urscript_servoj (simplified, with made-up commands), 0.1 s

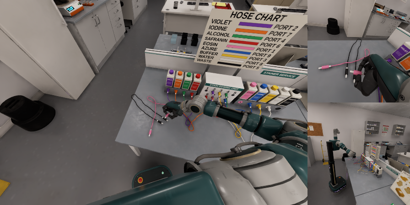R joints 6 68 -37 117 63 -35 20, 404 -186 897, -13 30 -94, 93 38 -1, 2, tips 16 34 106, 20 58 107, 6 45 62, -10 43 56, -22 41 51. Torso joints 806. Base. Head -15 56. Camera 121 -24 1515, 54 -14 -83, -26 -97 0
servoj([0.1058, 1.1887, -0.6448, 2.0369, 1.0931, -0.6190, 0.3485])
rq_move(250)
set_thumb([0.016, 0.034, 0.106])
set_index([0.020, 0.058, 0.107])
set_middle([0.006, 0.045, 0.062])
set_ring([-0.010, 0.043, 0.056])
set_little([-0.022, 0.041, 0.051])
set_torso([0.806])
set_base([0.000, 0.000, 0.0000])
set_head([-0.2618, 0.9784])

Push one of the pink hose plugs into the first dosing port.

servoj([-0.0362, 1.1611, -0.5078, 2.1235, 0.7043, -0.7089, 0.8324])
rq_move(255)
set_thumb([0.017, 0.044, 0.100])
set_index([0.020, 0.048, 0.102])
set_ring([-0.010, 0.043, 0.055])
set_little([-0.021, 0.041, 0.052])
set_base([0.000, 0.000, -0.0001])
